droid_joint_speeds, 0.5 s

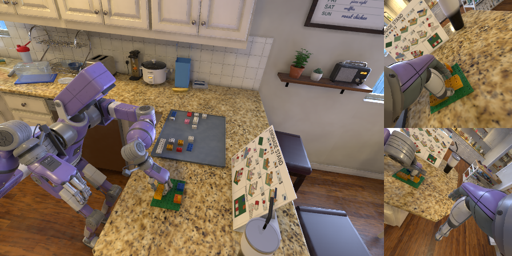R joints 138 80 -50 119 -84 108 -142, 382 -335 245, 0 0 -100, 100 0 0, 96, tips 15 -12 123, 21 106 124, 4 106 125, -13 107 122. L joints 130 -2 -87 76 59 -90 84, 583 -124 59, 1 0 -100, -99 -13 -1, 25, tips 14 -26 124, 24 -66 125, 6 -67 125, -10 -43 56. Torso joints 340. Base. Camera 811 -610 782, -18 79 -58, 96 27 8

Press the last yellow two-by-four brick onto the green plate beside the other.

[0.00, 0.00, 0.00, 0.00, 0.00, 0.00, 0.00, 0.00, 0.000, 0.000, 0.000, 0.000, 0.000, 0.000, 0.000, 0.000, 0.000, 0.000, 0.000, 0.000, -0.02, -0.02, -0.02, -0.02, -0.04, -0.03, 0.09, 0.89, 0.003, 0.000, 0.000, 0.000, 0.000, 0.000, 0.000, 0.000, 0.000, 0.000, 0.000, 0.000, 0.000, 0.000, 0.000, 0.000]
